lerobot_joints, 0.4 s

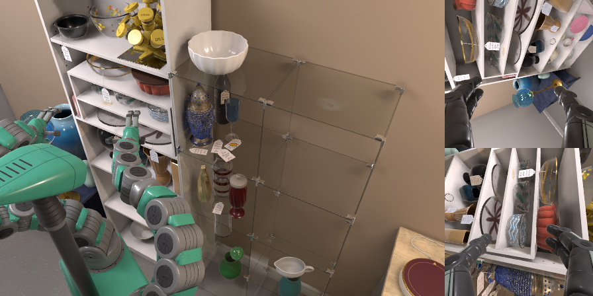R joints -83 -7 20 29 75 -15 -104, 320 293 524, 51 82 -28, 15 24 96, 90, tips 0 -54 145, 12 53 147, -12 53 147. L joints -37 -22 -21 26 -25 35 36, 69 419 544, 54 62 -57, -38 -43 -82, 120, tips 0 69 146, 12 -68 146, -12 -68 147. Camera -35 -757 1398, 42 60 -68, 82 -57 0
{"right_j1.pos": -83.2, "right_j2.pos": -6.6, "right_j3.pos": 19.7, "right_j4.pos": 29.3, "right_j5.pos": 74.6, "right_j6.pos": -14.6, "right_j7.pos": -104.5, "right_grip.pos": 71, "right_thumb_x.pos": 0.0, "right_thumb_y.pos": -54.0, "right_thumb_z.pos": 145.3, "right_index_x.pos": 11.5, "right_index_y.pos": 53.1, "right_index_z.pos": 146.8, "right_middle_x.pos": -11.5, "right_middle_y.pos": 52.7, "right_middle_z.pos": 146.7, "left_j1.pos": -37.4, "left_j2.pos": -21.7, "left_j3.pos": -21.3, "left_j4.pos": 26.3, "left_j5.pos": -25.3, "left_j6.pos": 35.5, "left_j7.pos": 36.2, "left_grip.pos": 95, "left_thumb_x.pos": 0.0, "left_thumb_y.pos": 69.1, "left_thumb_z.pos": 145.8, "left_index_x.pos": 11.5, "left_index_y.pos": -68.1, "left_index_z.pos": 146.4, "left_middle_x.pos": -11.5, "left_middle_y.pos": -68.2, "left_middle_z.pos": 147.0}

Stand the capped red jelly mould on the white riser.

{"done": true}
